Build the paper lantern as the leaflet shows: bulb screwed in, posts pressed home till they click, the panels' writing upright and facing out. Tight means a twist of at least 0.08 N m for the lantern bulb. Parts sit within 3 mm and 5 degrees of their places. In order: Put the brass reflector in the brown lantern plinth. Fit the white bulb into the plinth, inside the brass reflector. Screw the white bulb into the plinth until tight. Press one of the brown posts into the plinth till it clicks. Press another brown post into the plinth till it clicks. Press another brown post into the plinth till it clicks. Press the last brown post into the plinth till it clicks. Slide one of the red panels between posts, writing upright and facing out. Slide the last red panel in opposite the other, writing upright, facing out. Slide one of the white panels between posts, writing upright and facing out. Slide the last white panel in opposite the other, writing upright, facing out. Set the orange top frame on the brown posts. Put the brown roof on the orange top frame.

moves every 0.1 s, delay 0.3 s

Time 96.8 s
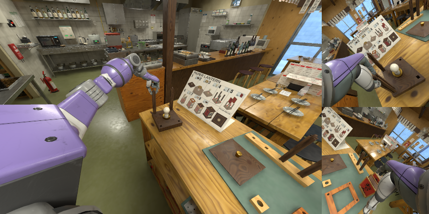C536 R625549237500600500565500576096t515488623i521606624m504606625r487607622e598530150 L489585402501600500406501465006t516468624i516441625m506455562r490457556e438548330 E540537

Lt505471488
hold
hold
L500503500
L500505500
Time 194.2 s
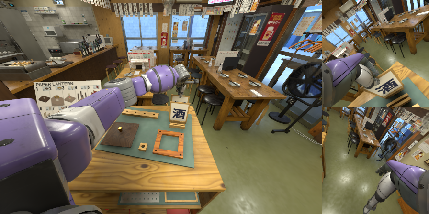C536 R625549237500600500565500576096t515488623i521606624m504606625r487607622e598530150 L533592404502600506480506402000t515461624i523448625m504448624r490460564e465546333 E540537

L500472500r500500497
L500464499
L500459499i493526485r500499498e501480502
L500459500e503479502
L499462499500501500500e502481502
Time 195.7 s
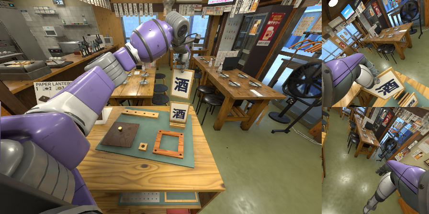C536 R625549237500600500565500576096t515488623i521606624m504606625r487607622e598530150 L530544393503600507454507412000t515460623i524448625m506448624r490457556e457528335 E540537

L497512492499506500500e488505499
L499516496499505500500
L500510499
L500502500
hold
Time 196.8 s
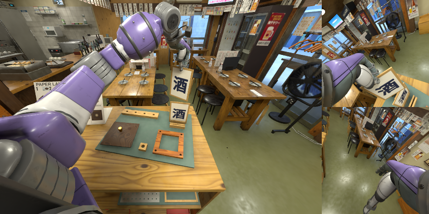C536 R625549237500600500565500576096t515488623i521606624m504606625r487607622e598530150 L527541384504600505438507422000t515460623i524448625m506448624r490457556e448528334 E540537

B484524509
B481527511
B478530513
B477533514
B475535514
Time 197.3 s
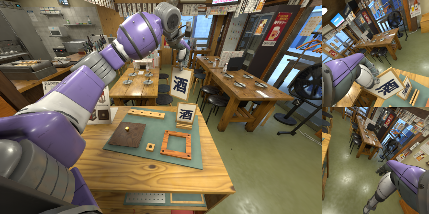C536 R625549237500600500565500576096t515488623i521606624m504606625r487607622e598530150 L527541384504600505438507422000t515460623i524448625m506448624r490457556e448528334 E540537

B474537515
B473539516
B473538516
B472538516
B474537515
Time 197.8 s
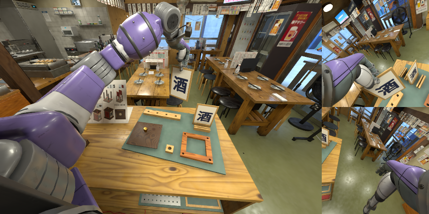C536 R625549237500600500565500576096t515488623i521606624m504606625r487607622e598530150 L526541384504600505438507422000t515460623i524448625m506448624r490457556e448528334 E540537

B476535514
B477533513
B479530512
B480528511
B483524510
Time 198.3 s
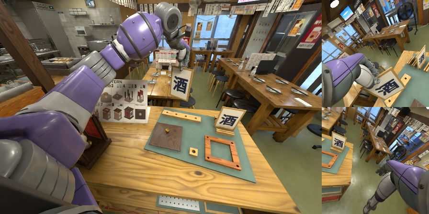C536 R625549237500600500565500576096t515488623i521606624m504606625r487607622e597530151 L527541384505600505438507422000t515460623i524448625m506448624r490457556e446528334 E540537

B487519508
B490514506
B493509504
B497505502
B499503501
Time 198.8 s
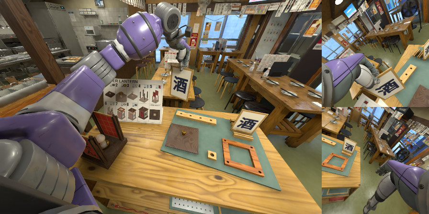C536 R626549237500600500565500576096t515488623i521606624m504606625r487607622e599531150 L527540384505600505438507422000t515460623i524448625m506448624r490457556e450528334 E540537

B498505502
Lt507455469m498523485 B496509504
B493514505
B491519507
B489523508
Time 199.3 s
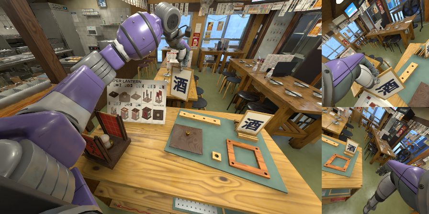C536 R625549237500600500565500576096t515488623i521606624m504606625r487607622e597530150 L527541384504600505438507422000t515460623i524448625m506448625r490457556e447528334 E540537

B487526510
B486530511
B485532512
B483535513
B482537514
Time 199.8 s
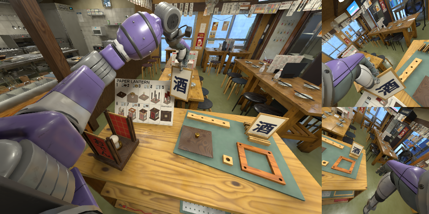C536 R625549237500600500565500576096t515488623i521606624m504606625r487607622e598530150 L527541384504600505438507422000t515460623i524448625m506448625r490457556e448528334 E540537

B482538514
B482539514
B482538514
B482538514
B482537514
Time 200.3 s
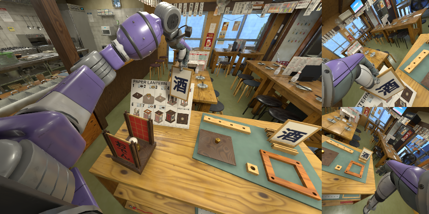C536 R625549237500600500565500576096t515488623i521606624m504606625r487607622e598530150 L527541384505600505438507422000t515460623i524448625m506448625r490457556e449528334 E540537

B483535513
B483534513
B484532512
B486529511
B488525509
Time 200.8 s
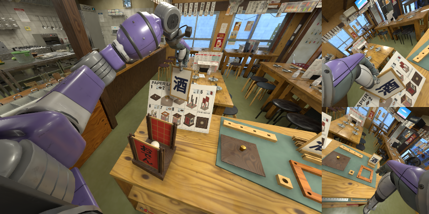C536 R625549237500600500565500576096t515488623i521606624m504606625r487607622e597530151 L527541384505600505438507422000t515460623i524448625m506448625r490457556e446528334 E540537

B490521508
B492517507
B494513505
B496508503
hold
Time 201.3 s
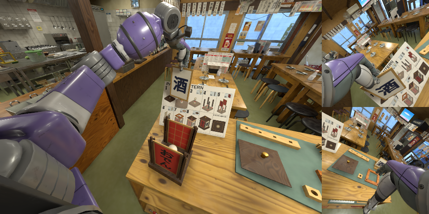C536 R625549237500600500565500576096t515488623i521606624m504606625r487607622e598530150 L527541384505600505438507422000t515460623i524448625m506448625r490457556e449528334 E540537

hold
hold
hold
hold
L497499493500504500500
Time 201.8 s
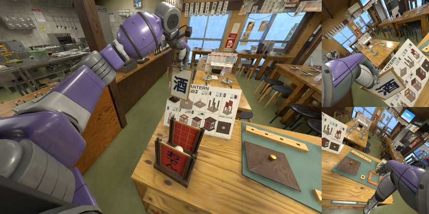C536 R625549237500600500565500576096t515488623i521606624m504606625r487607622e598530150 L527541384505600505438507422000t515460623i524448625m506448625r490457556e449528334 E540537

L495498485500509500500
L492497478500514500500t506456469i492527484m498523484
L490495474500517500500
L489493472500519500500
L490491472500519499500
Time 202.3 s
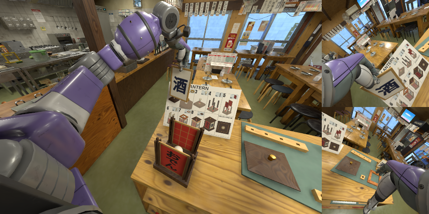C536 R625549237500600500565500576096t515488623i521606624m504606625r487607622e598530150 L526540381505600505434507426000t515460623i524448625m506448625r490457556e446528333 E540537

L490491472499519499500
L489490471499519500500
L489489471500519500500
L490489472500519500500
L490489473499519500500
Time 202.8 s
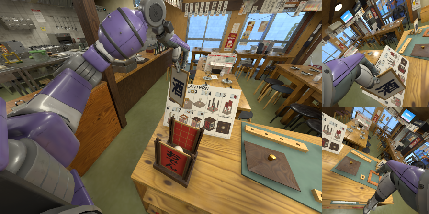C536 R625549237500600500565500576096t515488623i521606624m504606625r487607622e598530150 L520536366507600503412508454000t515460623i524448625m506448625r490457556e435529331 E540537

L490489472499520500500
L490489473499519500500e493496497
L490489473499518500500
L490490472500519500500
L490491471500519500500
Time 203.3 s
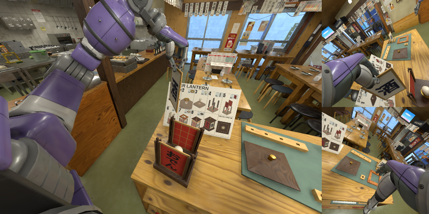C536 R625549237500600500565500576096t515488623i521606624m504606625r487607622e598530150 L515531352508600501402508484000t515460623i524448625m506448625r490457556e432529329 E540537

L490493471499519500500
L489495472499519500500
L489501472499519500500
L491507474499518500500
L494514482499516500500
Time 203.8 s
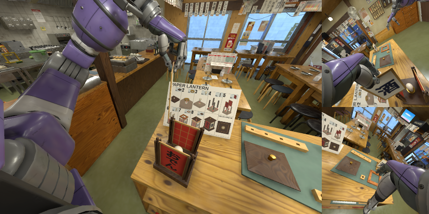C536 R625549237500600500565500576096t515488623i521606624m504606625r487607622e598530150 L509526337508600499402508517000t515460623i524448625m506448625r490457556e429528328 E540537

L496518489500514500500
L498520495500510500500
L500518499500505500500
L500511500
L500504500
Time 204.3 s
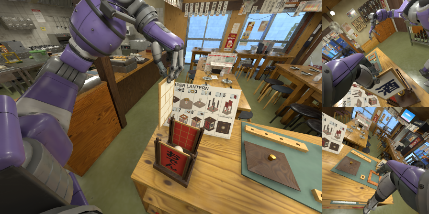C536 R625549237500600500565500576096t515488623i521606624m504606625r487607622e598530150 L505532326508600496413509548000t515460623i524448625m506448625r490457556e426531327 E540537

hold
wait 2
L500501500
L500503500499499499500
L500504500499498499500
L500505500
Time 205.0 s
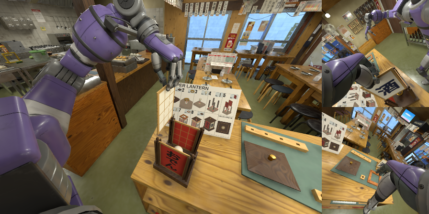C536 R625549237500600500565500576096t515488623i521606624m504606625r487607622e598530150 L505536326508600495414509550000t515460623i524448625m506448625r490457556e425532327 E540537

L501505500
L501505500
L500505500
L500505500
L500505500
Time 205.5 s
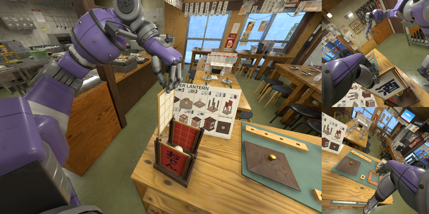C536 R625549237500600500565500576096t515488623i521606624m504606625r487607622e598530150 L505538326509599495413510549000t515460623i524448625m506448625r490457556e424533326 E540537

L500505500
L500505500
L500505500
L500505500
L500505500
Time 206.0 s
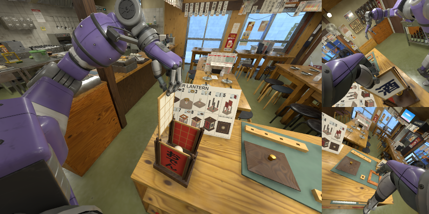C536 R625549237500600500565500576096t515488623i521606624m504606625r487607622e598530150 L505540326509599495413510548000t515460623i524448625m506448625r490457556e422533325 E540537

L500504500
hold
hold
hold
L500512500e493500496
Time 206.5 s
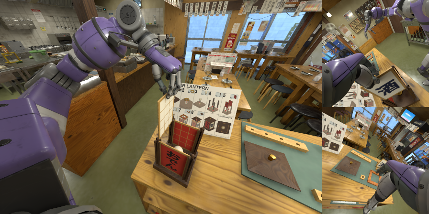C536 R625549237500600500565500576096t515488623i521606624m504606625r487607622e598530150 L505543326509599495413510549000t515460623i524448625m506448625r490457556e421534324 E540537

L500526500e489501493
L499535500e486503491
L500537500
L500539500
L500538500
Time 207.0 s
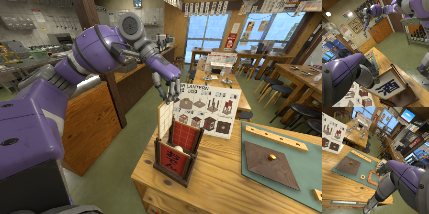C536 R625549237500600500565500576096t515488623i521606624m504606625r487607622e598531150 L505550326508599495413510549000t515460623i524448625m506448625r490457556e419534323 E540537

L500538500
L500539500
L500538500
L500535500
L500529500
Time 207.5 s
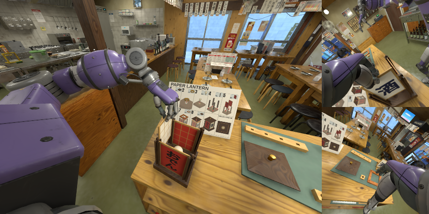C536 R625549237500600500565500576096t515488623i521606624m504606625r487607622e598530150 L505573326508599494413510549000t515460623i524448625m506448625r490457556e413537319 E540537

L500521500t506456470i492528483
L500511500
hold
hold
hold
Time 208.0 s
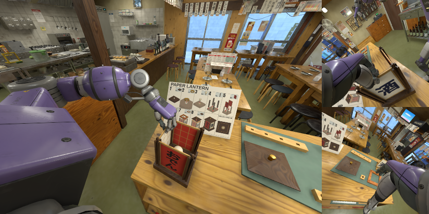C536 R625549237500600500565500576096t515488623i521606624m504606625r487607622e598530150 L505586326509599494413510549000t515460623i524448625m506448625r490457556e413539318 E540537

hold
Lt502475488i496515493m499513493
Lt501500500i500501500m500501500
Lt500501500i500499500m500499500
Lt500501500i500499500m499498500
Lt500501499i500498499m499498499
L500501500t500501499i500498499m500498499
Lt500507500i500491500m500493500r500501504
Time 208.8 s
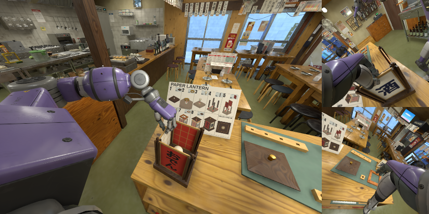C536 R625549237500600500565500576096t515488623i521606624m504606625r487607622e598530150 L505586326509599495413510549002t515463624i524446626m507446625r490457556e413539318 E540537

Lt500506501i500493501r500503506
Lt500504501r500503507
Li500499500r500501505
Lr500500504
hold
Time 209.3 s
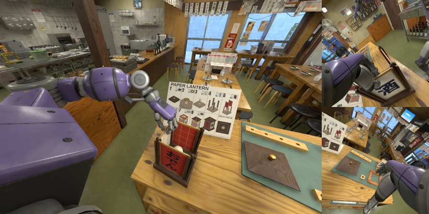C536 R625549237500600500565500576096t515488623i521606624m504606625r487607622e598530150 L505586326509599495413510549014t515468624i524439625m506439625r490459559e413539318 E540537

hold
L500489500r500500501
L501478501500499500500t500496499i499502499m500502499r500499500
L508472501500495500500t500499500i500501500m500500501r500500501
L517473502500491500500t500496499i500502499m500502499r500500499
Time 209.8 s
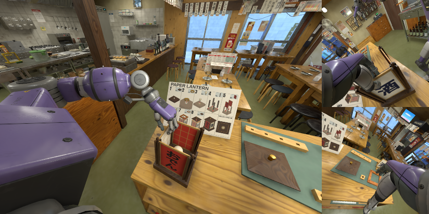C536 R625549237500600500565500576096t515488623i521606624m504606625r487607622e598530150 L505586326509599495413510549016t515469624i524438625m506438625r490460566e413539318 E540537

L531478503500487501500t501491498i499505499m500504498r500500497e520503514
L544484505500485501500t500501501i500499501m500499500r499500500
L552491506500484500500r500500501
L555496506501482500500i501497501r500500502
L556500505501482500500
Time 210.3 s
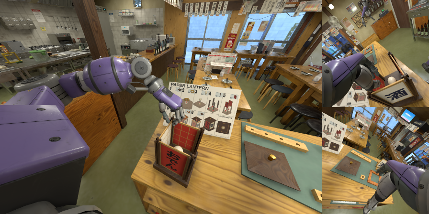C536 R625549237500600500565500576096t515488623i521606624m504606625r487607622e598530150 L515573327508600496407509535006t516462623i523442624m506441624r490460564e421540324 E540537

L556503505501482500500t500501500
L556507506500483500500
L555509506500483500500
L555511506501482500500
L554513506501482500500e552503501
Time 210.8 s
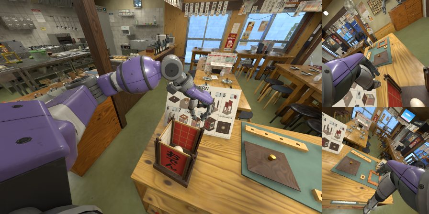C536 R625549237500600500565500576096t515488623i521606624m504606625r487607622e598530150 L543572330508600499400508505014t515468624i524439626m506438625r490460566e446545333 E540537

L552516506501483500500
L548517505501484500500
L537519504501487500500
L525518503500490500500
L512512502500494500500
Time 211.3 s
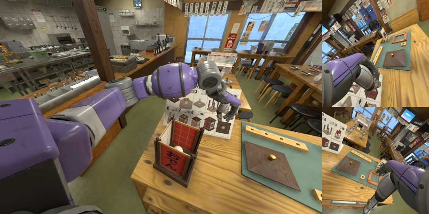C536 R625549237500600500565500576096t515488623i521606624m504606625r487607622e598530150 L571578333507600501403507475015t515468624i524439626m506438625r490460566e473547332 E540537

hold
hold
L499501500
L500501500
hold
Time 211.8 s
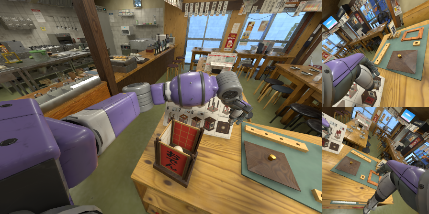C536 R625549237500600500565500576096t515488623i521606624m504606625r487607622e598530150 L580583333507600502407507463015t515468624i524439626m506438625r490460566e480549330 E540537

hold
L501501500
hold
hold
hold
B500499500
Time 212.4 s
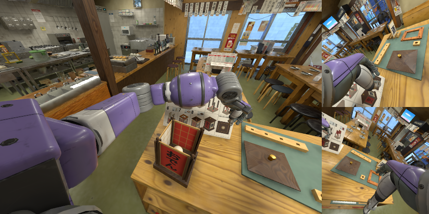C536 R625549237500600500565500576096t515488623i521606624m504606625r487607622e598530150 L580584333507600502407507463015t515468624i524439626m506438625r490460566e480549330 E540537

B500498500
B501496501
L500500500 B501494502
B502492503
B502490503
B502488503
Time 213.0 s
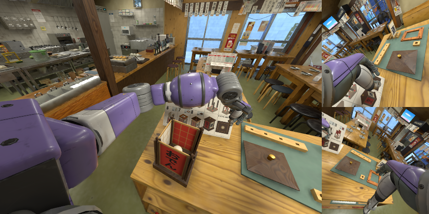C536 R625549237500600500565500576096t515488623i521606624m504606625r487607622e598530150 L581584333507600502407507463015t515468624i524439626m506438625r490460566e481550330 E540537

B502486504
B503484504
B503482505
B503480506
B503478506
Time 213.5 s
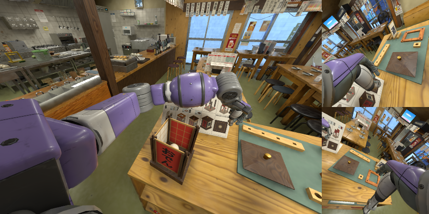C536 R625549237500600500565500576096t515488623i521606624m504606625r487607622e598530150 L581584334507600502407507463015t515468624i524439626m506438625r490460566e481550330 E540537

B504476506
B505475507
L501500500 B505474508
B505472508
B505470508
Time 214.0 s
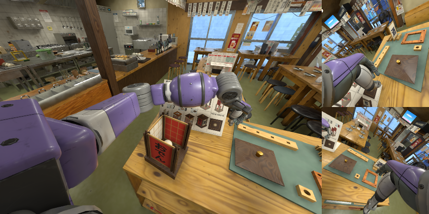C536 R625549237500600500565500576096t515488623i521606624m504606625r487607622e598530150 L580584334507600502407507463015t515468624i524439626m506438625r490460566e480550330 E540537

B505469509
B506467509
B506466510
B506465510
B506464510
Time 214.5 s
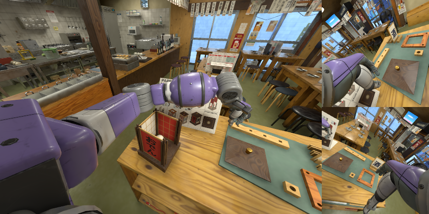C536 R625549237500600500565500576096t515488623i521606624m504606625r487607622e598530150 L580584334507600502407507463015t515468624i524439626m506438625r490460566e480550330 E540537

B506464510
B507462511
B507461511
B507459511
B507460511
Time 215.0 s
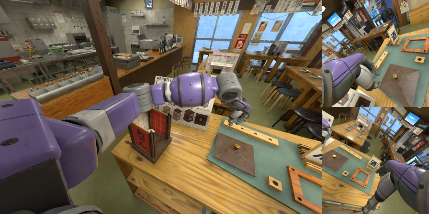C536 R625549237500600500565500576096t515488623i521606624m504606625r487607622e598530150 L580584334507600502407507463015t515468624i524439626m506438625r490460566e480550330 E540537

B507459512
B507459512
B508458512
B508458512
B507458512
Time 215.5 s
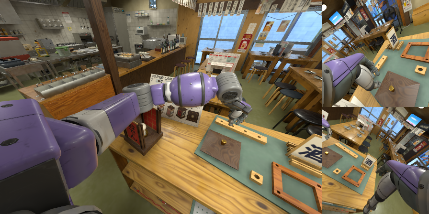C536 R625549237500600500565500576096t515488623i521606624m504606625r487607622e598530150 L581584333507600502407507463015t515468624i524439626m506438625r490460566e481550330 E540537

B507457512
B508457512
B508459511
B507459511
B507459512
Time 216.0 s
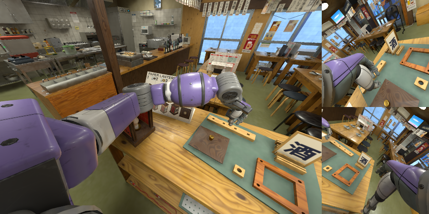C536 R625549237500600500565500576096t515488623i521606624m504606625r487607622e596530151 L581584334507600502407507463015t515468624i524439626m506438625r490460566e479550331 E540537

B507459512
B507460511
B507460511
B507461511
B507462511
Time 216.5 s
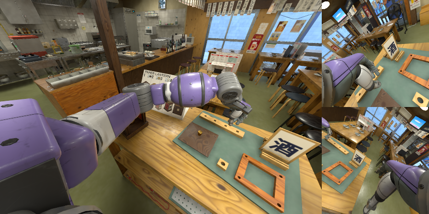C536 R625549237500600500565500576096t515488623i521606624m504606625r487607622e596530151 L580584334507600502407507463015t515468624i524439626m506438625r490460566e479550332 E540537

B506463510
B506465510
B506465510
B506467510
B506467509
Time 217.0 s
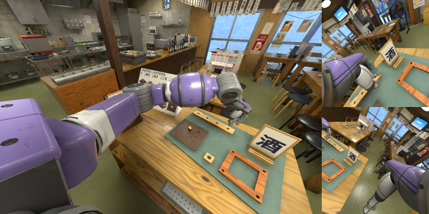C536 R625549237500600500565500576096t515488623i521606624m504606625r487607622e596530151 L580584334507600502407507463015t515468624i524439626m506438625r490460566e479550331 E540537

B506469509
B505471508
B504472508
B504474507
B504476507
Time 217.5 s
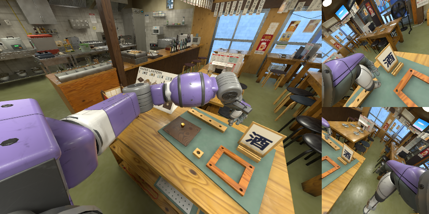C536 R625549237500600500565500576096t515488623i521606624m504606625r487607622e596530151 L580584334507600502407507463015t515468624i524439626m506438625r490460566e479550331 E540537

B504477506
B504479506
B504481506
B503483505
B502485504
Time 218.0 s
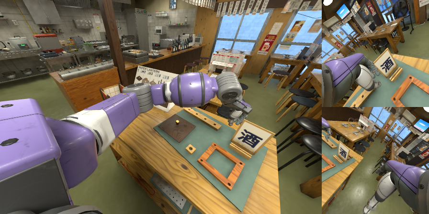C536 R625549237500600500565500576096t515488623i521606624m504606625r487607622e598530150 L580584334507600502407507463015t515468624i524439626m506438625r490460566e480550330 E540537

B502486504
B502488503
B502490503
B501493502
B501495501
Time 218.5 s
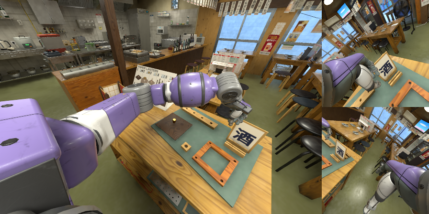C536 R625549237500600500565500576096t515488623i521606624m504606625r487607622e598530150 L580584334507600502407507463015t515468624i524439626m506438625r490460566e480550331 E540537

hold
B500499501
hold
hold
hold
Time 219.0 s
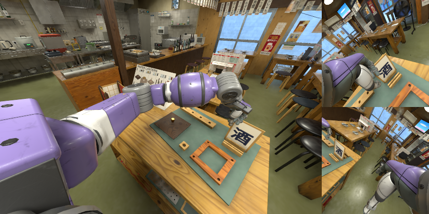C536 R625549237500600500565500576096t515488623i521606624m504606625r487607622e598530150 L580584334507600502407507463015t515468624i524439626m506438625r490460566e480550330 E540537

hold
L513500502500495500500
L528500505500490500500
L542500506500486501500
L548500507500484501500
L543499506500485500500
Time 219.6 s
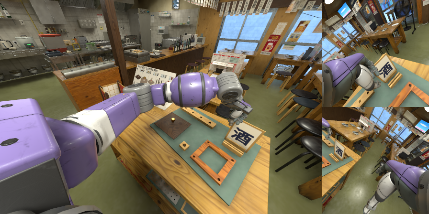C536 R625549237500600500565500576096t515488623i521606624m504606625r487607622e598530150 L582584334507600502408507461015t515468624i524439626m506438625r490460566e482549330 E540537

L534499505501488500500
L518499503501493500500
hold
hold
hold
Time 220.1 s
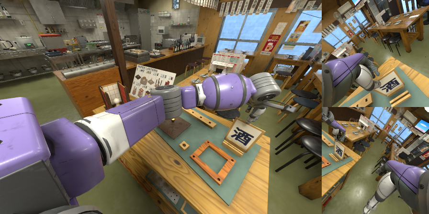C536 R625549237500600500565500576096t515488623i521606624m504606625r487607622e598530150 L604584337504600503421505439015t515468624i524438626m506438625r490460566e508545317 E540537

hold
hold
L501510500500500499500
L501518501
L500521501
